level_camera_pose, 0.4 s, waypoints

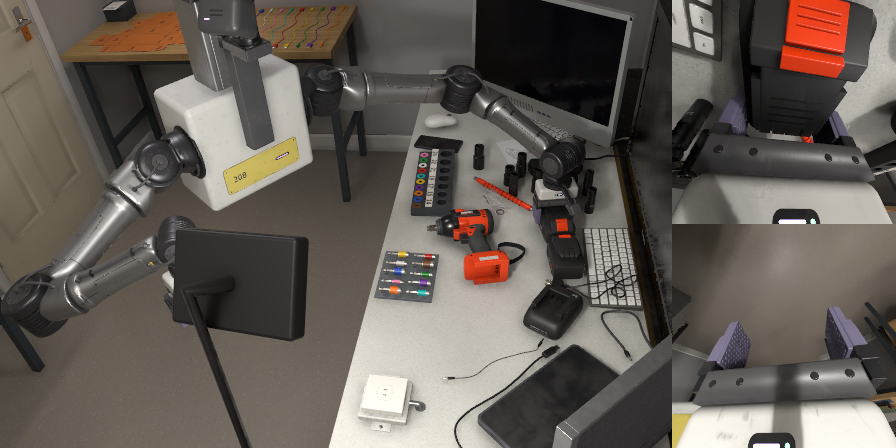R -379 872 876, 1 100 3, -77 3 -64, 94. L 450 1055 1280, 0 100 1, -100 0 2, 72. Base. Camera 1091, -7 62 78, 99 12 0
R405718469501600503423503436094 L613764570500600501400500502072 B500500500

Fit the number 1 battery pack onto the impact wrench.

R433724460510595531448531421080 L601743562516598487405519526060
